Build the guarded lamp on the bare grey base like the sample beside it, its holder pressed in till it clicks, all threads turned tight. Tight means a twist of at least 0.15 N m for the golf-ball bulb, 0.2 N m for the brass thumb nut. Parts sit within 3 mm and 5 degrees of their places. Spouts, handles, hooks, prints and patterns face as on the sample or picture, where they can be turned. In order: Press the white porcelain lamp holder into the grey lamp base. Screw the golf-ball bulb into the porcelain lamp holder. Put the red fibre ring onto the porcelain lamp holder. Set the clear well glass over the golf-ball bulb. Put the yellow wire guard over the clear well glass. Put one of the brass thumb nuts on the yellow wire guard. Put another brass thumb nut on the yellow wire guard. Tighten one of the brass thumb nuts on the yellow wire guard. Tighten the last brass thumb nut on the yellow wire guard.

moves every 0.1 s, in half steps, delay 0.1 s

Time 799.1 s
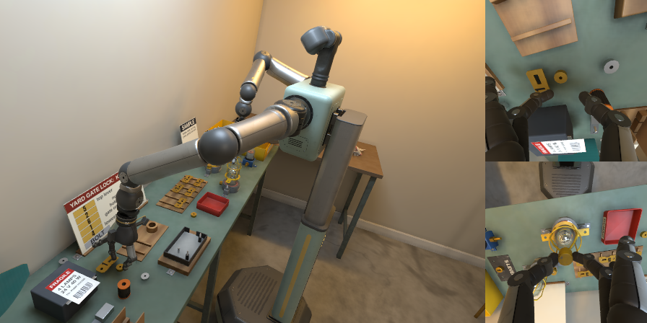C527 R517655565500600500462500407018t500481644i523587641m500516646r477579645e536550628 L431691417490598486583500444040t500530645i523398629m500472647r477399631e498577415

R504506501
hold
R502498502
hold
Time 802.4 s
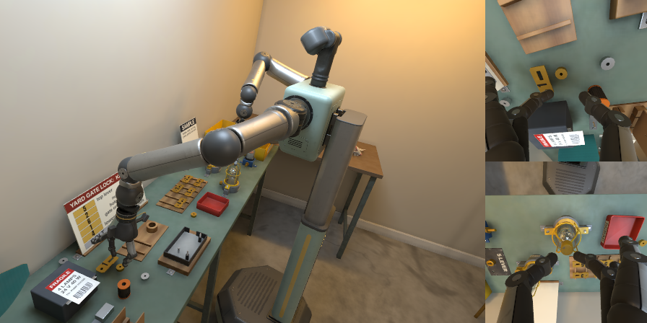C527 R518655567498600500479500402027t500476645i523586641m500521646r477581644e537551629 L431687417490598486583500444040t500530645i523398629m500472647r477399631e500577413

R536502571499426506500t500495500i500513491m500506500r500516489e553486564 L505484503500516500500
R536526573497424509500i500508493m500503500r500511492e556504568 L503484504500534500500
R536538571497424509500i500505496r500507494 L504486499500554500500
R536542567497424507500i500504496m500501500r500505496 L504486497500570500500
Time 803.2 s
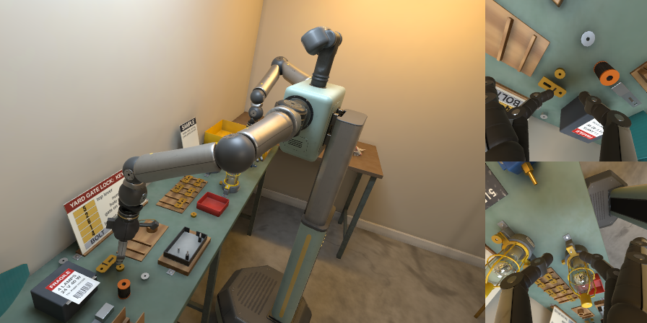C527 R531668596492599489580500440041t500470645i523599633m500529646r477603629e564556659 L432682417483598497521500402040t500530645i523398629m500472647r477399631e509577407

R513534528494440503500e543552529 L504502499500578500500
R506524513496456503500 L502508498500578500500
R505512503498476502500 L501512496500578500500
L502510498498576500500
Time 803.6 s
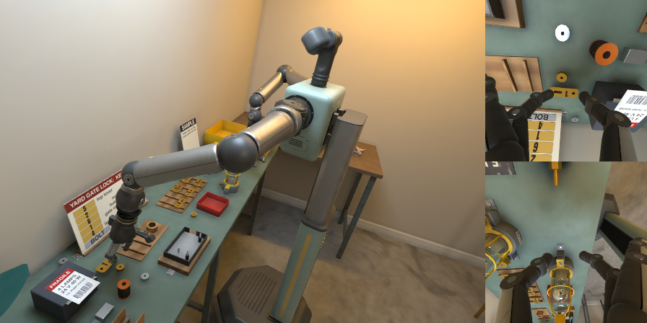C527 R534675601496598482597499476041t500470645i523598633m500529646r477603629e574566666 L432683417484598507463500407040t500530645i523398629m500472647r477399631e510577407

Ri500504496 L502508500498562500500
L504508501500544500500
L502508502500522500500
L502508502
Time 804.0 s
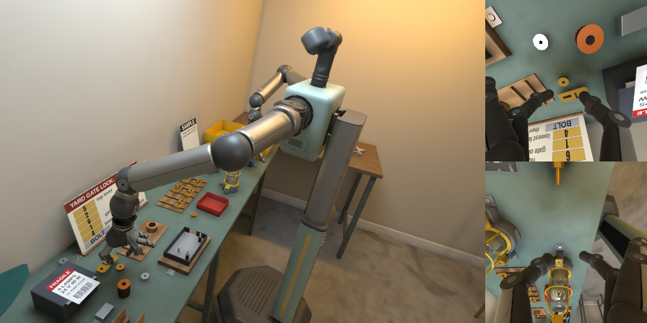C527 R534675601496598482597500477041t500470645i523598633m500529646r477603629e574567666 L432686417488598513429500430040t500530645i523398629m500472647r477399631e506577409

Ri500504496 L504510499
L504510499
L502508502
L502508502
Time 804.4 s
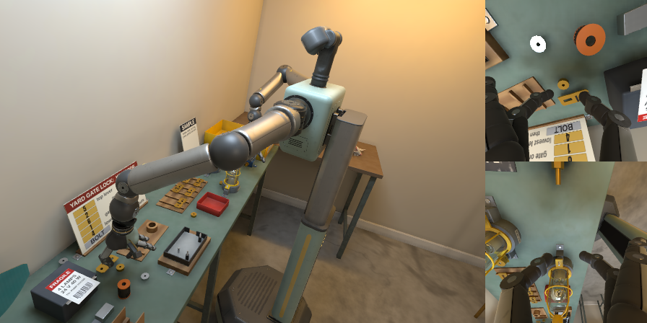C527 R534675601496598482597500477041t500470645i523598633m500529646r477603629e574567666 L432689417488598513428500430040t500530645i523398629m500472647r477399631e505577410

Ri500506494 L502508502
L504506501
Ri500504496 L502502500500502502500
Ri500504496 L502500500
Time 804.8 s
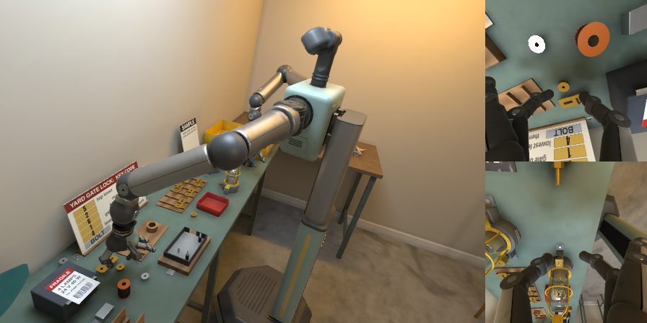C527 R534675601496598482597500477041t500470645i523599632m500529646r477603629e574567666 L432691417488598513428500430040t500530645i523398629m500472647r477399631e504578410

L504500499500500500500
Ri500504496
hold
L502496502
hold
Ri500504496
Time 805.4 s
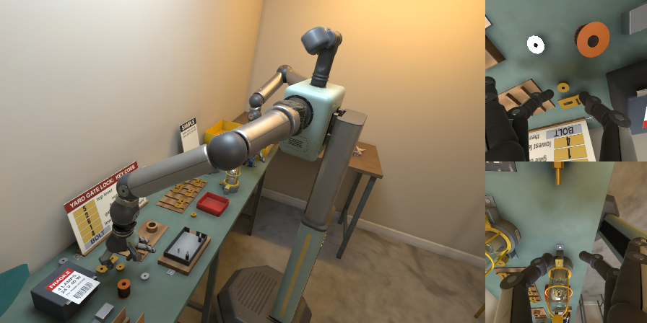C527 R534675601496598482597500477041t500470645i523598633m500529646r477603629e574567666 L432691417488598513428500431040t500530645i523398629m500472647r477399631e504578411

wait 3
Ri500504496 L499500508
L497502517
L497504521
L497506519
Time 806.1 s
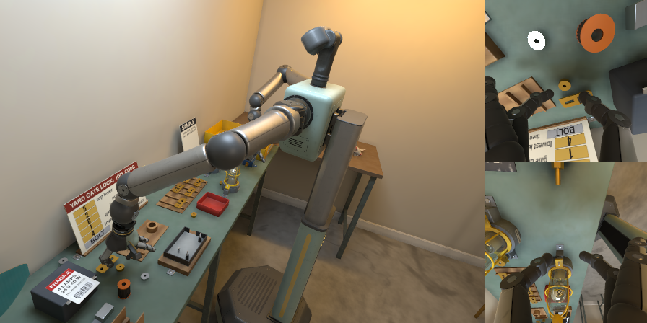C527 R534675601496598482597500477041t500470645i523598633m500529646r477603629e574567666 L431692419488598513428500431040t500530645i523398629m500472647r477399631e503578411

Ri500504496 L500516510
L503524504
L502528502
L502530500
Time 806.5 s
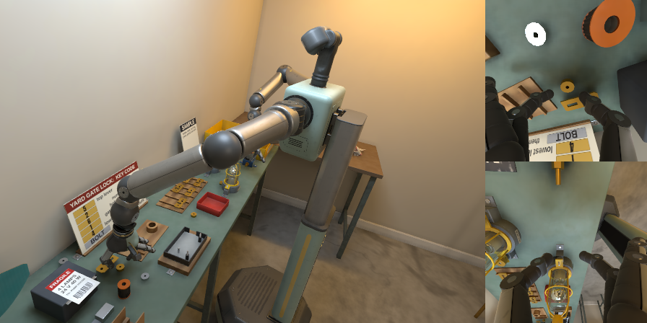C527 R534675601496598482597500477041t500470645i523597634m500529646r477603629e574567666 L431696421488598513428500431040t500530645i523398629m500472647r477399631e501579413

L502522500
Ri500504496 L502510502
L504502501
hold
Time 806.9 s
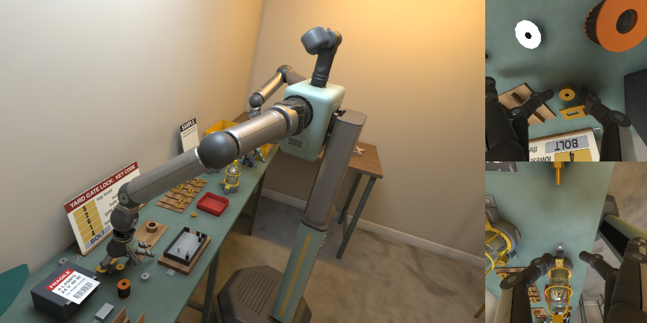C527 R533675601496598482597500477041t500470645i523597634m500529646r477603629e574567666 L430701421488598513428500431040t500530645i523398629m500472647r477399631e498580415

hold
Ri500504497
Lt500498500m500502500r500498498
Lt500494500m500505500
Ri500504496 Lt500491500m500509500
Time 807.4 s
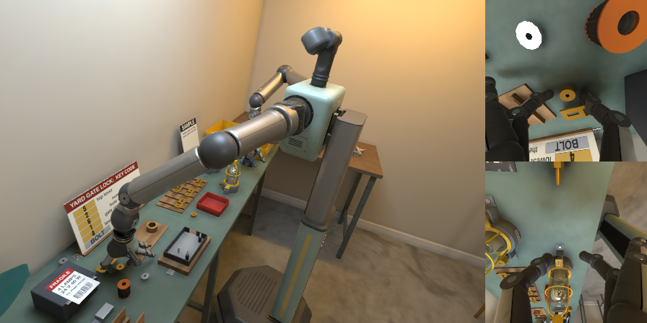C527 R534675601496598482597500477041t500470645i523598633m500529646r477603629e574567666 L430701421488598513428500431039t500530645i523398629m500473647r477399631e498580415

Lt500489500m500511500r500498498
Ri500504497 Lt500498499m500503499
Ri500502498 Lt500492498i500503502m500510497r500500499
Ri500504496 Lt500488496i500506505m500517493r500502502
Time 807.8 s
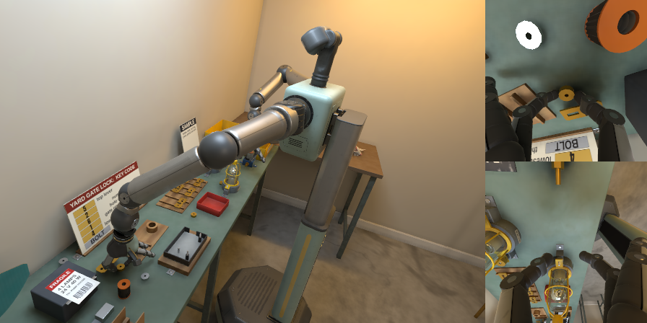C527 R534675601496598482597500477041t500470645i523599632m500529646r477603629e574567666 L430701421488598513428500431023t500521645i523398629m500481647r477400631e498580415

Ri500502498 Lt500484494i500506505m500522491r500505504
R503498504 Li500506505r500506504
R509496515 L502490500i500506505m500521491r500506505
R517492530 L504480501i500507505r500507505
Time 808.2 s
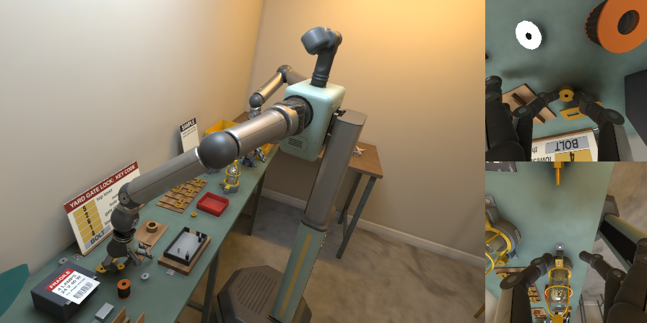C527 R534675601496598482597500477041t500470645i523603629m500529646r477603629e574567666 L430701421488598513428500431019t500519644i523404634m500483646r477405636e498580415

R529488550502500500500 L510462511i500507504r500507504
R535484563e577508524 L516446524500502500500i500507504r500505503
R536484567e585512522 L528434544500514500500i500507504r500503502
R535486563 L539432564500532500500i500507504r500505502
